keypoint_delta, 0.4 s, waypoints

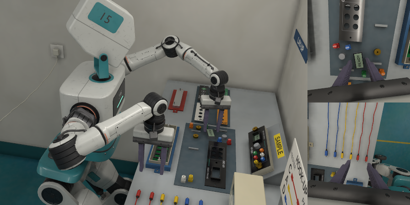R 31 816 966, 0 100 0, -98 0 18, 60. L 311 919 1385, 0 100 0, -100 0 -3, 48. Base. Camera 955, 2 50 87, 100 -5 0

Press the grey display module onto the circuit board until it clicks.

R500500500500500501500500500 L499518501500500499500500498 B501500500
